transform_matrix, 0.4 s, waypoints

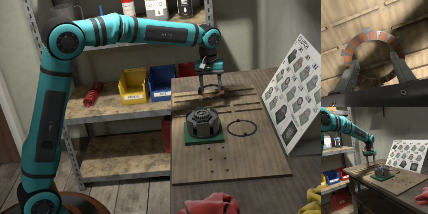R 801 201 85, 0 0 -100, -94 34 0, 59. Camera 402 -1146 793, 12 87 -48, 97 -20 -13
matrix: -0.344 -0.939 -0.003 0.801 -0.939 0.344 0.000 0.201 0.001 0.002 -1.000 0.085; gripper: 0.059

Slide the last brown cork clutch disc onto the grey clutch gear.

matrix: -0.584 -0.812 -0.002 0.743 -0.812 0.584 0.003 0.083 -0.001 0.003 -1.000 0.121; gripper: 0.062
